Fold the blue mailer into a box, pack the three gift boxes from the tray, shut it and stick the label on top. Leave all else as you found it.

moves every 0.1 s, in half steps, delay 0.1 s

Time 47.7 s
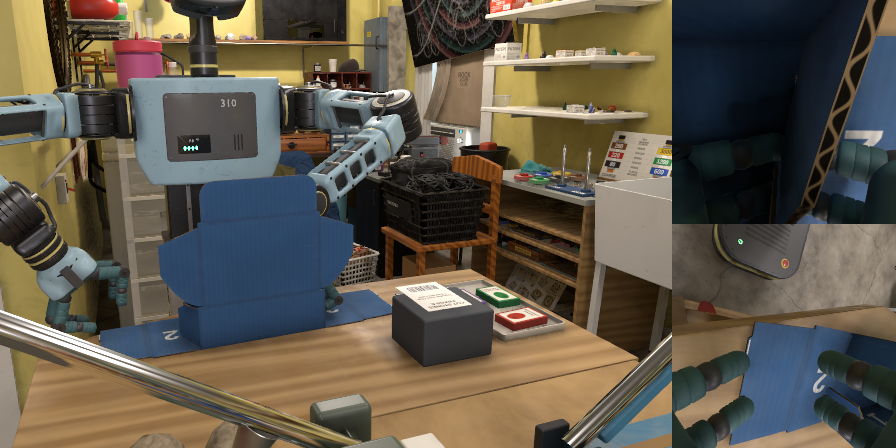C514 R406590469539585535566447553049t519467618i519533617m481532617r481467617e333518499 L486605492500600500592500538000t519507605i519494605m481494605r481506605e530519545

R561456482460532535500t500493506m500506505
R566478480457536537500t500497502
R562500480457538537500
R557520482461534533500e581464462
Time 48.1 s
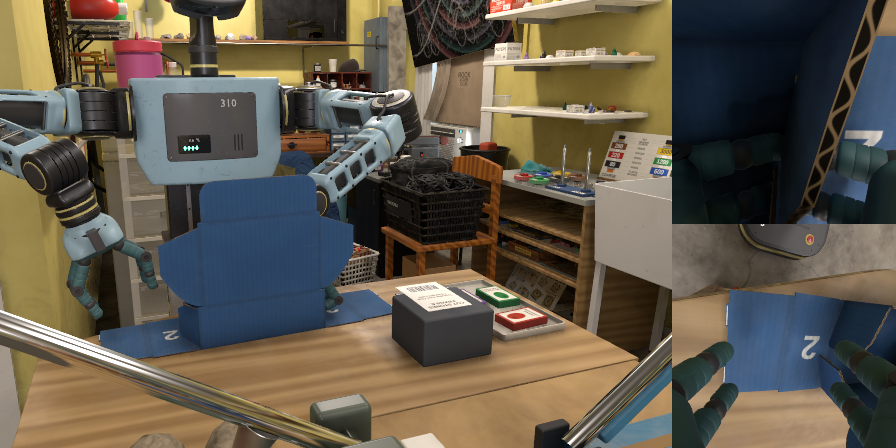C514 R416582466524597509584475548076t519454631i519546631m481546631r481454631e339509495 L486605492500600500592500538000t519507605i519494605m481494605r481506605e530519545

R543546489472524522500
R529562498
R529554522492506503500
R541532545492502498500
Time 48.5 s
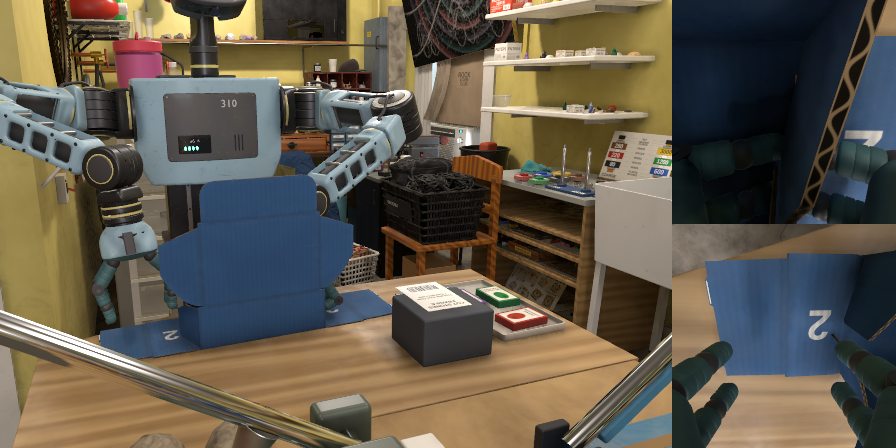C514 R422587464512599493592492539076t519454631i519546631m481546631r481454631e348507491 L486605492500600500592500538000t519507605i519494605m481494605r481506605e530519545

R561512550493500497500
R577504539
R580502517
R577502496i500501500
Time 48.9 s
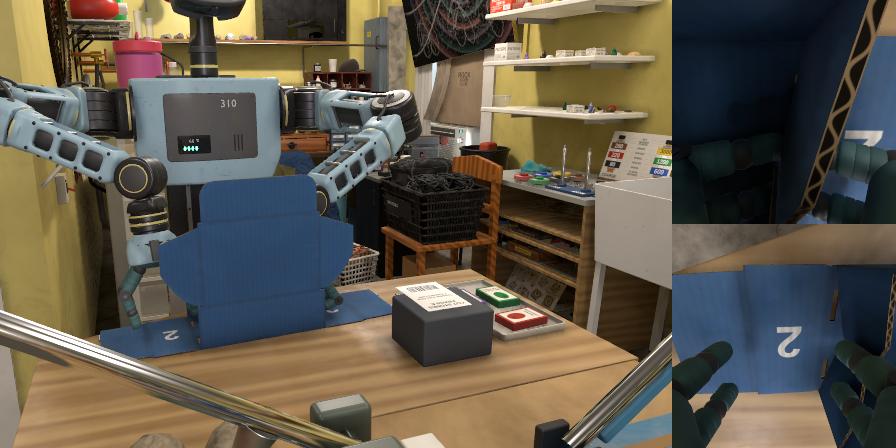C514 R431591470512599488592493539075t519454631i519546631m481546631r481454631e355508488 L486605492500600500592500538000t519507605i519494605m481494605r481506605e530519545

R566500480
R550498477t500504497i500496495m500496496r500505495
R516486494t500513486i500486484m500487484r500515483
R480470515t500517482i500483482m500484482r500516482
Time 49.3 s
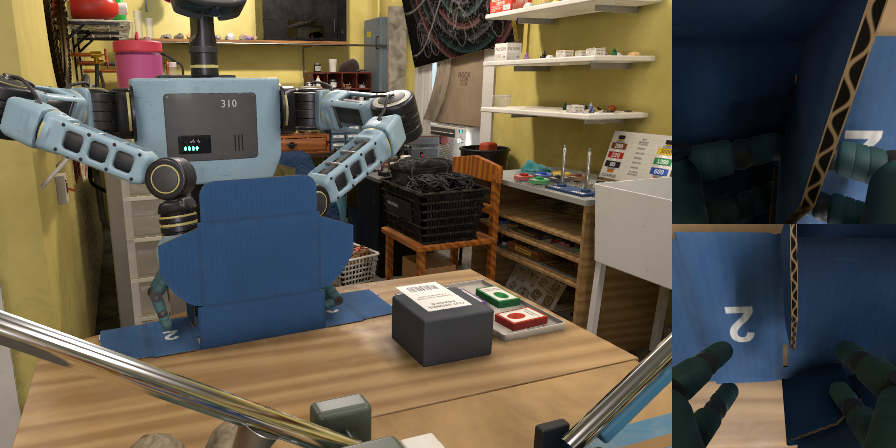C514 R442591469512599489592493539075t519455631i519545631m481545631r481455630e366509486 L486605492500600500592500538000t519507605i519494605m481494605r481506605e530519545

R452450529499498497500t500513484i500486485m500487484r500513485e439470514
R439438527504496495500t500502498i500499499m500499499r500501499e420468521
R430448519517488488500t500508497i500486494m500486494r500514494e399488529
R423464509529478480500t500516491i500476485m500475485r500525485e391508536
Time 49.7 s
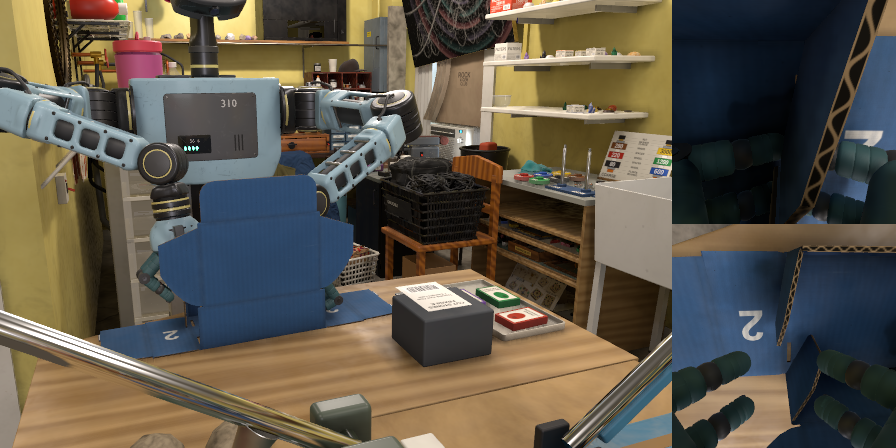C514 R436583472514598489591491540044t519470615i519530616m481531616r481470615e354505489 L486605492500600500592500538000t519507605i519494605m481494605r481506605e530519545

R421482499537470473500t500502495i500498495m500498495r500502495
R422494493540468470500t500501497i500499496m500499496r500501497
R422506488543466469500t500492502i500513504m500513503r500487504
R423516487541468468500t500496502m500508503r500492503
